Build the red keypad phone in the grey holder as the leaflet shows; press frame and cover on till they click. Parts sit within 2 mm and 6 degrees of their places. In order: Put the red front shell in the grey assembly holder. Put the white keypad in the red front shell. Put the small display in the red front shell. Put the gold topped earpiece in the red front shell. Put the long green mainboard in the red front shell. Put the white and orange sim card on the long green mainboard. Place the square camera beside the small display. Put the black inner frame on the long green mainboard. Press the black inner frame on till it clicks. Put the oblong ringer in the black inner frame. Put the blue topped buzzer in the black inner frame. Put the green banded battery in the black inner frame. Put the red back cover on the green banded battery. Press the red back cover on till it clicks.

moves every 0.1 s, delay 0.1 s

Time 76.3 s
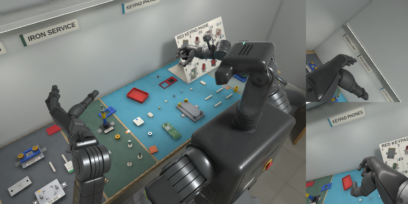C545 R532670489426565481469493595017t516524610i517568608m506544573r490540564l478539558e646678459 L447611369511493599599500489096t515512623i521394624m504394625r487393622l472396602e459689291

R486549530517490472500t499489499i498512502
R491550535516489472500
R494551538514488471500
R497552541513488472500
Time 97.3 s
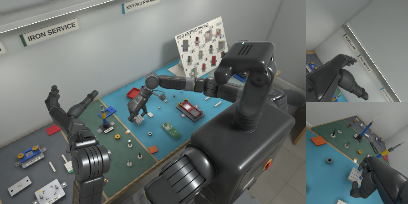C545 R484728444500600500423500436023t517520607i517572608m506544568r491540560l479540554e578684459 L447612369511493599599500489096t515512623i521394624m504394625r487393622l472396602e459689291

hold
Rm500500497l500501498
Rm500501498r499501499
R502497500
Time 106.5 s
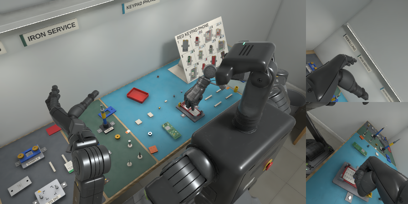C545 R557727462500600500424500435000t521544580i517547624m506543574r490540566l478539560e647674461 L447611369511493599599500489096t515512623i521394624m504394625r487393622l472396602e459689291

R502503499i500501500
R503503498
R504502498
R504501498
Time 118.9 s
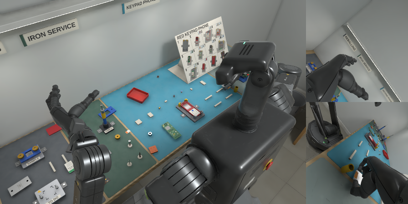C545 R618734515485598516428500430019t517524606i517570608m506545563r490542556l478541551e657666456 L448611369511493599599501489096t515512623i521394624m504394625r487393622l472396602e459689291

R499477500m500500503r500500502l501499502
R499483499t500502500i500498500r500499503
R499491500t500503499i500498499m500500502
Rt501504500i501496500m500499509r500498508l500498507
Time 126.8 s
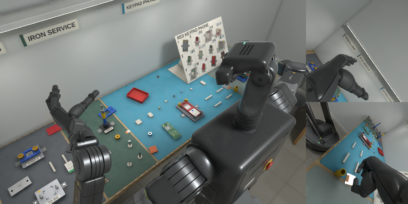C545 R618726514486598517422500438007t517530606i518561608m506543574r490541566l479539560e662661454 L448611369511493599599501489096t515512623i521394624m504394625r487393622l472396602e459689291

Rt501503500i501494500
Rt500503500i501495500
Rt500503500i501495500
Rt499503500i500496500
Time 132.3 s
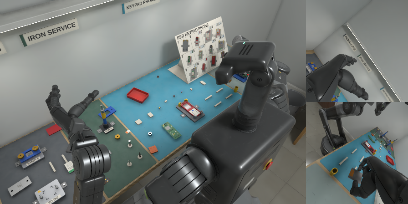C545 R612718514500600504438503421019t517523607i517569608m507545563r490543556l478542551e646667464 L447611369511493599599500489096t515512623i521394624m504394625r487393622l472396602e459689291

R468475472520503506500
R465483468523503508500
R460489465525504511500
R456494462526504514500
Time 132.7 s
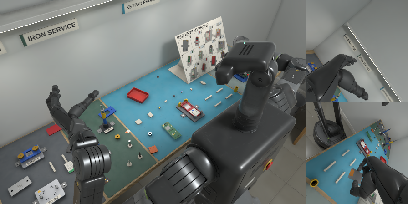C545 R599709504493595531435520427019t517523607i517569608m507545563r490543556l478542551e663656454 L448611369511493599599501489096t515512623i521394624m504394625r487393622l472396602e459689291

R451497458520503516500
R448499457510502517500
R445501460497502513500
R445504463486502508500
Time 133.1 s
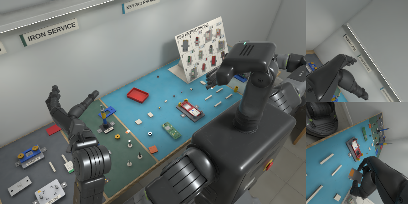C545 R580708489478583552427522435019t517523607i517569608m507545563r490543556l478542551e671645446 L448611368511493599599501489096t515512623i521394624m504394625r487393622l472396602e459689291

R445509465480503502500
R448516466479503498500e461548527
R456528472485503497500
R467538477492502498500
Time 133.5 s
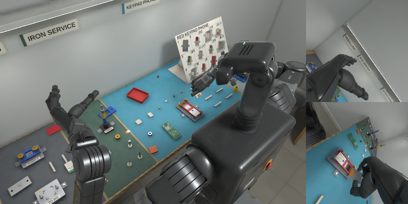C545 R559713475478593531424504435019t517523607i517569608m507545563r490543556l478542551e661661455 L448611369511493599599500489096t515512623i521394624m504394625r487393622l472396602e459689291

R480539485
R488532490
R494522496
R498515498
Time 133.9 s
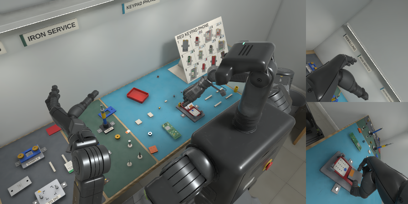C545 R551727469480594527423502436019t517523607i517569608m507545563r490543556l478542551e652672458 L447611369511493599599500489096t515512623i521394624m504394625r487393622l472396602e459689291

R500508500
hold
R500500501500501500500
hold
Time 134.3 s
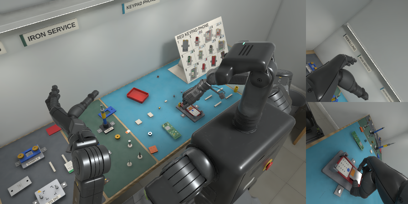C545 R551730469479594527423502436019t517523607i517569608m507545563r490543556l478542551e652673458 L447611369511493599599500489096t515512623i521394624m504394625r487393622l472396602e459689291

R500499500
hold
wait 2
Rt499505499
hold
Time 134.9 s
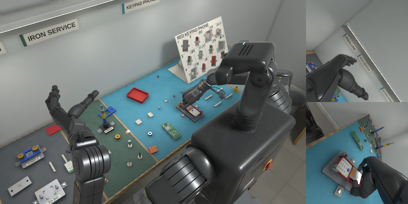C545 R551730469480594528423502436019t517523607i517569608m507545563r490543556l478542551e652673458 L447611369511493599599500489096t515512623i521394624m504394625r487393622l472396602e459689291

hold
R500498502497499498500
R499497503494499497500
R498496504491499495500
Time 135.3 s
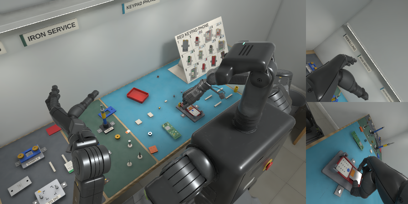C545 R551730469480594527423502436019t516523607i517569608m507545563r490543556l478542551e652673458 L447611369511493599599500489096t515512623i521394624m504394625r487393622l472396602e459689291

R498498505490499494500
R497499505491499494500
R498501505493500496500
hold
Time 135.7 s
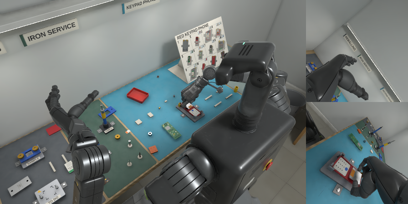C545 R550729470487598515424499435019t516523607i517569608m507545563r490543556l478542551e647676460 L447612369511493599599500489096t515512623i521394624m504394625r487393622l472396602e459689291

R500500501499500499500
hold
hold
hold
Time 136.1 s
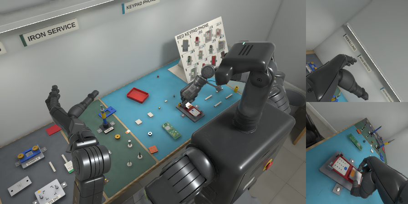C545 R550729471489599511424499435019t516523607i517569608m507545563r490543556l478542551e645676461 L447611369511493599599500489096t515512623i521394624m504394625r487393622l472396602e459689291

R500500500500502500500
R500501499501503500500
R500502499
R500503499500501500500
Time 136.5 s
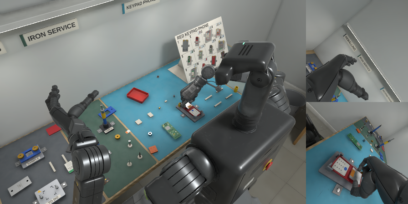C545 R550730471489599513423499437019t516523607i517569608m507545563r490543556l478542551e645676461 L447612369511493599599500489096t515512623i521394624m504394625r487393622l472396602e459689291

R500503500
hold
hold
R500500500
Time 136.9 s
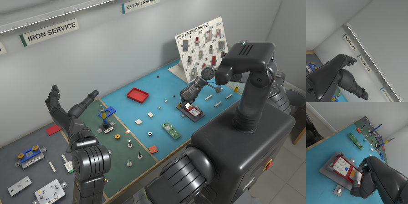C545 R550731470489599512422499437019t516523607i517569608m507545563r490543556l478542551e645677461 L447612369511493599599500489096t515512623i521394624m504394625r487393622l472396602e459689291

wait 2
Rt500503499i501497499
Rt500500501i500499500
Rt500499500i500501500
Rt500498500i500502500
Rt500497499i500505500m500500501r500500501l500500501
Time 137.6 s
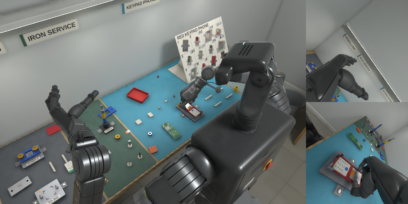C545 R550731470489599512422499437020t516522608i517569608m507545563r490543556l478542551e645677461 L447612369511493599599500489096t515512623i521394624m504394625r487393622l472396602e459689291

Rm500499505r500500503l500498504
Rt500499499m500498507r500499504l500499503
Ri499501500m500499507r500497504l501498505
R499494501r500498504
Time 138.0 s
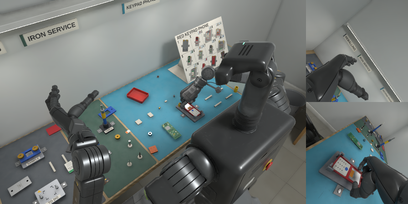C545 R550731470489599512422499437024t516520607i517574608m507544567r490542559l478540554e645677461 L447612369511493599599500489096t515512623i521394624m504394625r487393622l472396602e459689291

R498484502m500500503r500499504
R496475505m500500502r500501503l500500502
R494473508m500500502r500500502
R493478508m500500502r500500502l500500502
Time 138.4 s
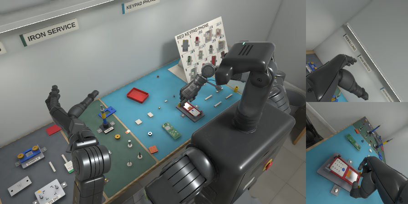C545 R549726471489599512422499437024t516520606i516574608m506544572r490540564l479539558e645675461 L447612369511493599599500489096t515512623i521394624m504394625r487393622l472396602e459689291

R496488505r500500502
hold
hold
hold
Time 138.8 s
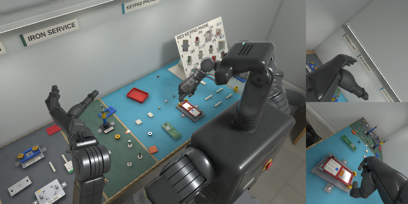C545 R548720473489599512422499437024t516520606i516574608m506544574r490540566l478539560e643674463 L447612369511493599599500489096t515512623i521394624m504394625r487393622l472396602e459689291

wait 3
R489500500499508500500t501504500i501494500
R479500499497517500500t501510500i501488500
R472499498495527501500t501511500i501488500e491503503
R473499498494534501500t501509500i501494500
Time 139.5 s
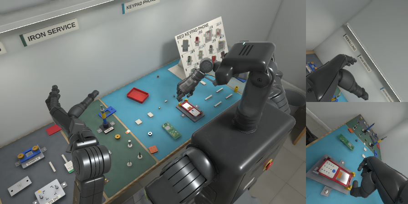C545 R544720473490599512416498445017t517524606i517568608m506544574r490540566l478539560e641675463 L447611369511493599599500489096t515512623i521394624m504394625r487393622l472396602e459689291

R475499498494538501500t500502500i500499499
R477500497494539501500t500496499i501497498m500500499r500500499l501500499
R478500498495539501500t500495500i500499500m499500500r500499500l501500500
R478501498495539501500t500502500r500500501
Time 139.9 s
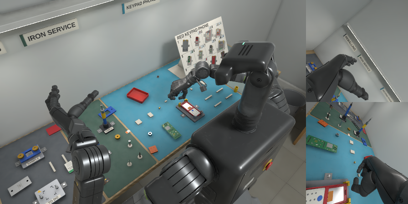C545 R534720472494600508401495490007t517530606i518562607m507544574r490540566l479539559e638677464 L447612369511493599599500489096t515512623i521394624m504394625r487393622l472396602e459689291

R478501499495539500500m500500501r500500501
R477502499496539499500t500504500
R476502499496539498500t500501499i500498499m501500500r500500499
R475504499497538498500t500501500i500499500
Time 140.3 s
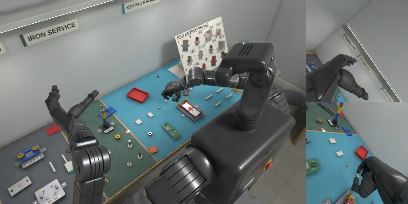C545 R526721472497600503409496541005t517532606i518561608m506543574r490540566l479539560e627685464 L447612369511493599599500489096t515512623i521394624m504394625r487393622l472396602e459689291

R477508499498532499500t500501499i500498499
R481511498499523499500t500501500i500501500m499500500
R489509499499512499500
hold
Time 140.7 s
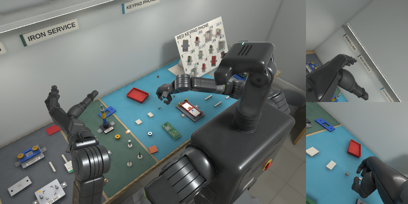C545 R517724471499600501434499575003t517533606i518560607m507543574r490540566l479539559e611693462 L447612369511493599599500489096t515512623i521394624m504394625r487393622l472396602e459689291

R501500501500501500500
hold
hold
hold
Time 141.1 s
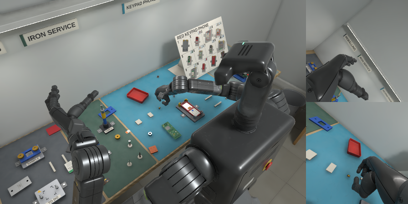C545 R515725471500600500438500578004t517533606i518561608m506543574r490540566l479539559e608694461 L447612369511493599599500489096t515512623i521394624m504394625r487393622l472396602e459689291

hold
hold
hold
R501500501
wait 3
R499505499500499500500
R496512498
R494519497500498500500
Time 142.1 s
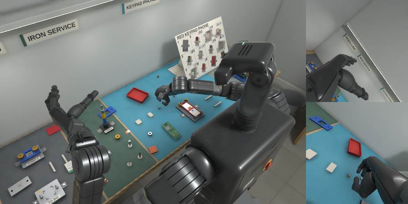C545 R515726471500600500437500578004t517533606i518561608m506543574r490540566l479539559e608694461 L447612369511493599599500489096t515512623i521394624m504394625r487393622l472396602e459689291

R494520497500497500500
R497518498
R499513499
R500507500
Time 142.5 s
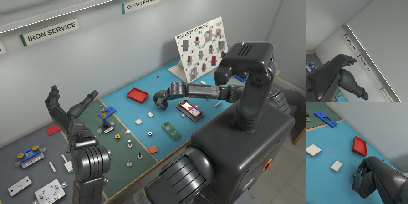C545 R513734470501600500435500576004t517533606i518561608m506543574r490540566l479539559e607697459 L447612369511493599599500489096t515512623i521394624m504394625r487393622l472396602e459689291

hold
hold
hold
Rt500504500i500495500
hold
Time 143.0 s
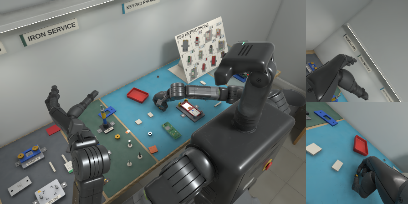C545 R513735469500600500435500576004t517534606i518561608m506543574r490540566l479539559e607697458 L447612369511493599599500489096t515512623i521394624m504394625r487393622l472396602e459689291

Ri500495500
Rt500502500i501495500
Ri501495500
Rt500502500i500498499
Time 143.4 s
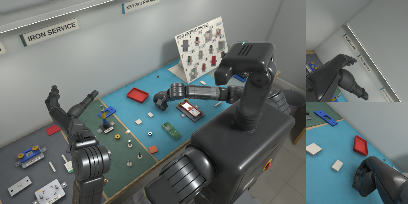C545 R513735469500600500435500576000t517538606i519555608m506543574r490540566l479539559e607697458 L447612369511493599599500489096t515512623i521394624m504394625r487393622l472396602e459689291

Rt500499499i500498498
Rt501501498i501497497m500500497r500500497l500500498
R501498501
R501494501t500504499i500497499m500500497r500500497l500500497
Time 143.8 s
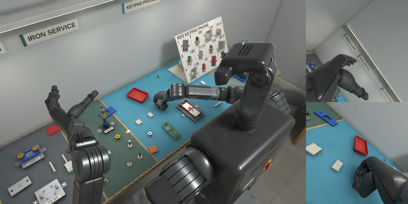C545 R513735469500600500435500576000t518537606i519554607m506543572r490540564l479539558e607697458 L447612369511493599599500489096t515512623i521394624m504394625r487393622l472396602e459689291

R501488501m500500497r500500497
R501483500m500500497r500500497l501501498
R500481500i501496499m500500497r500500497l501501498
R500482500t501504498m500500497r500501498l500501498e497491506
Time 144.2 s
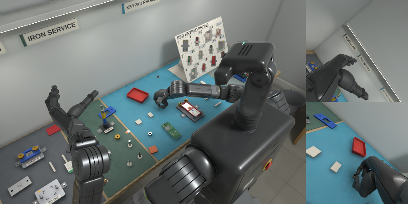C545 R513730470500600500435500576000t517537606i519554608m506543568r490540561l479540555e607696459 L447612369511493599599500489096t515512623i521394624m504394625r487393622l472396602e459689291

R501486500t501503498i501497499
Ri500498499m500501499r499502499
Rt500502499m500501501r499501500
Rr500500501l500500501
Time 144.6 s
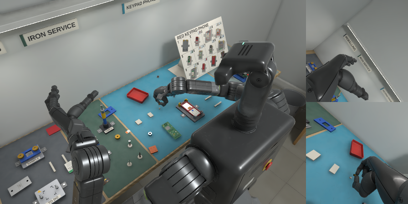C545 R513726469500600500435500576000t518537606i519553609m506544566r490541559l479541554e606694461 L447612369511493599599500489096t515512623i521394624m504394625r487393622l472396602e459689291

hold
R502498501
R510491503
R523484506
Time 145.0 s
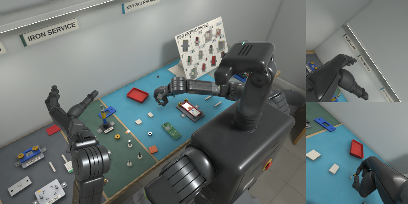C545 R513726470500600500435500576000t518537606i519553609m506544567r490541560l478540555e606694461 L447612369511493599599500489096t515512623i521394624m504394625r487393622l472396602e459689291

R542484510500501500500
R557489513
R565498515499501500500
R563505514499501500500
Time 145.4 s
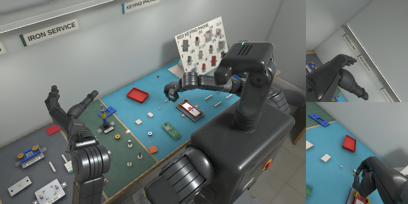C545 R530721473500600500436500577000t518537606i519553609m506544567r490541560l478540555e620690462 L447612369511493599599500489096t515512623i521394624m504394625r487393622l472396602e459689291

R547515510
R530521507500501500500
R513521503
R505516502e507499497
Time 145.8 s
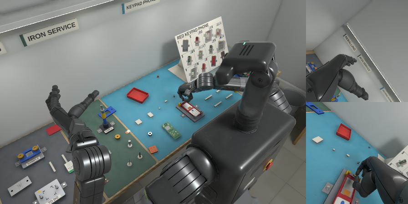C545 R547727477500600500437500577000t518537606i519553609m506544567r490541560l478540555e641685459 L448611369511493599599501489096t515512623i521394624m504394625r487393622l472396602e459689291

R501509501
hold
hold
hold
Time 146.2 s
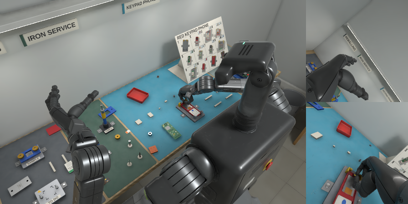C545 R548730477500600500437500577000t518537606i519553609m506544567r490541560l478540555e643684458 L447612369511493599599500489096t515512623i521394624m504394625r487393622l472396602e459689291

hold
hold
R499499500
hold
R499499500
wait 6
R500500501500502500500
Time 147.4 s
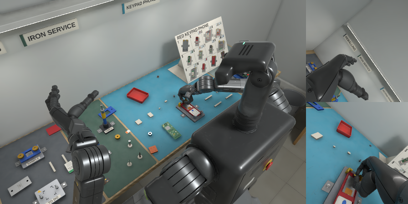C545 R547730477500600500437500577000t518537606i519553609m506544567r490541560l478540555e642685458 L447612369511493599599500489096t515512623i521394624m504394625r487393622l472396602e459689291

R501501501500504500500
R501502501500504500500
R501502500
R500502500
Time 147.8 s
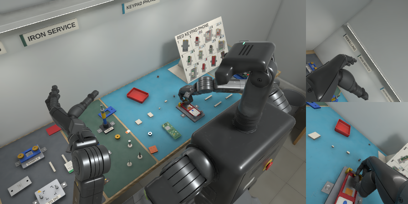C545 R547730477500600500440500580000t518537606i519553608m506544567r490541560l478540555e642685458 L447612369511493599599500489096t515512623i521394624m504394625r487393622l472396602e459689291

Ri500497498m500499501
hold
Rt501502499m500500501
hold
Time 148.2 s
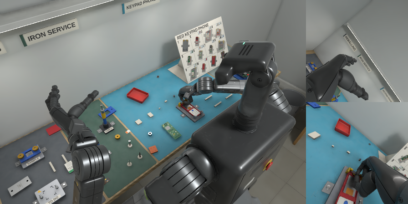C545 R547731477500600500440500580000t518538606i519552608m506543568r490541560l478540555e642686458 L447612369511493599599500489096t515512623i521394624m504394625r487393622l472396602e459689291

hold
Rt499500500i500502500m500500502r500500502l501499502
Rt499499501i499503501r500498503l501499503
Rt500493501i499508501m500501503r500498503l500499503
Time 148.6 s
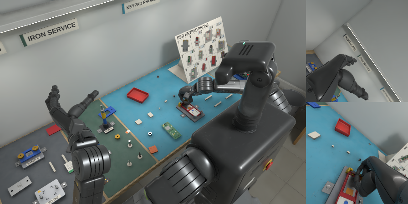C545 R547731477500600500440500580000t518539605i519553607m506544569r490541561l479540556e642686458 L447612369511493599599500489096t515512623i521394624m504394625r487393622l472396602e459689291

Rt500494501i499507500m500500502r500499503
Rt500497500m500500502r500501503l500500502
Rm500500502r500500502
R501494501m500500502r500501501
